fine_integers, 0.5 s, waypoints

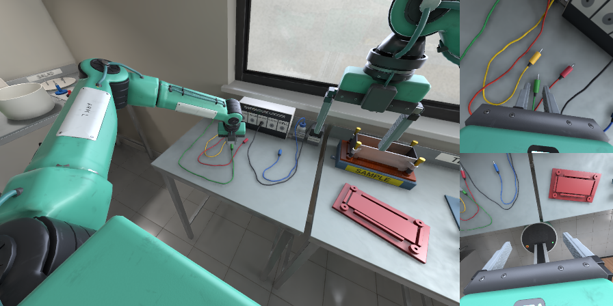R 499 -45 1207, 0 0 -100, 0 -100 0, 110. L 690 327 906, 30 16 -94, 46 -89 0, 27. Camera 129 39 1428, 64 34 -69, 47 -89 0
49902,-4468,120670,31398,-1,-34,11000,68984,32664,90569,-29305,-7121,-5126,2698

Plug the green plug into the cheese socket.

49897,-4457,120671,31400,-12,-49,11000,69119,32562,87601,-29336,-7282,-4997,2698
